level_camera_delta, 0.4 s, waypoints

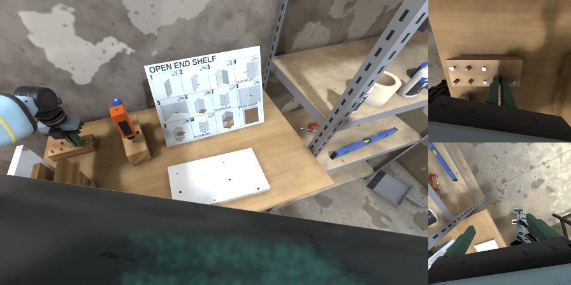R 471 307 196, 1 100 0, 12 -1 -99, 110. L -503 576 427, 0 100 -1, 99 0 12, 6. Base. Head 9 53. Camera 627, 0 80 60, 100 0 0

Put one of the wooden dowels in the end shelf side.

R500500500 L503474496500500500494
